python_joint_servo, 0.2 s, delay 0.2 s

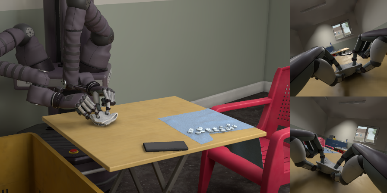R joints 29 89 64 95 -28 10 -51, 578 212 33, -9 72 -69, 44 65 62, 6, tips 17 19 140, 16 43 142, 7 37 67, -9 36 59, -23 35 53. L joints -26 59 -15 131 54 -86 19, 526 242 30, 67 22 -71, -43 -66 -62, 1, tips 17 -28 140, 15 -51 141, 7 -37 67, -9 -36 59, -23 -34 53. Torso joints 231. Camera 2419 403 613, -97 0 -26, 0 100 1
right.servo_j([0.498, 1.557, 1.123, 1.658, -0.491, 0.183, -0.883])
right.gripper.move(0.006)
right.move_thumb(0.017, 0.019, 0.140)
right.move_index(0.016, 0.043, 0.142)
right.move_middle(0.007, 0.037, 0.067)
right.move_ring(-0.009, 0.036, 0.059)
right.move_little(-0.023, 0.035, 0.053)
left.servo_j([-0.457, 1.032, -0.264, 2.290, 0.943, -1.497, 0.339])
left.gripper.move(0.001)
left.move_thumb(0.017, -0.028, 0.140)
left.move_index(0.015, -0.051, 0.141)
left.move_middle(0.007, -0.037, 0.067)
left.move_ring(-0.009, -0.036, 0.059)
left.move_little(-0.023, -0.034, 0.053)
torso.move(0.231)

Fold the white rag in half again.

right.servo_j([0.485, 1.540, 1.117, 1.659, -0.486, 0.177, -0.873])
right.gripper.move(0.000)
right.move_thumb(0.016, 0.029, 0.138)
right.move_index(0.017, 0.034, 0.138)
left.servo_j([-0.461, 1.013, -0.268, 2.297, 0.941, -1.489, 0.330])
left.gripper.move(0.000)
left.move_thumb(0.015, -0.036, 0.138)
left.move_index(0.016, -0.041, 0.138)
left.move_middle(0.007, -0.037, 0.066)
